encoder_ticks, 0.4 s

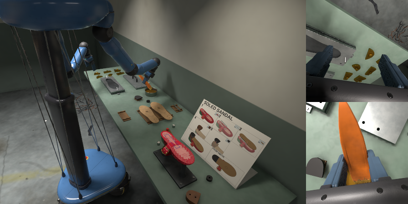R joints 7 33 58 27 -95 83, 623 -180 939, -1 45 -89, 100 4 1, 42. L joints 17 6 115 0 -103 -28, 492 343 1007, 28 9 -95, 17 97 14, 94. Torso joints 786. Base. Camera -746 -951 1641, 77 38 -51, 46 -89 4
2125,2427,2711,2350,969,2987,42,2242,2111,3354,2046,876,1726,94,786,0,0,2048

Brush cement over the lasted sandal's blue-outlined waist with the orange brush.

2118,2391,2829,2318,905,2944,33,2242,2110,3355,2046,876,1726,94,786,0,0,2048
